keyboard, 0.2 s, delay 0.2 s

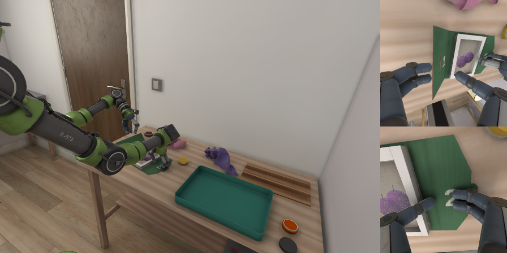R -132 650 911, -4 100 3, 79 5 -61, 30, tips 0 -24 130, 12 23 131, -12 23 131. L -305 542 1063, 25 95 -19, 75 -32 -58, 40, tips 0 29 130, 12 -28 130, -12 -28 131. Base. Camera 1412, 3 41 91, 100 -6 0

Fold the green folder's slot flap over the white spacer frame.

R> z2 L> a8 f25 w13 x1
